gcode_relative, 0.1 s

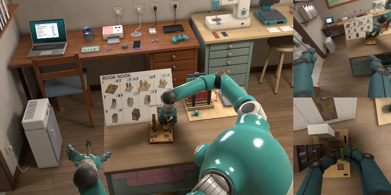R 493 -257 932, 19 -22 -96, -85 -52 -5, 2, tips 0 -10 145, 12 9 146, -12 9 147. L 464 361 1271, 62 -66 -43, -78 -56 -26, 126, tips 0 75 145, 12 -74 147, -12 -74 147. Base. Camera -247 941 2152, 47 -65 -59, -83 -55 -7

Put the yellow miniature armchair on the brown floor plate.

T1 G91 G1 X0.1 Y0.2 Z-0.6 A0.0 B0.0 C0.0 S0.0
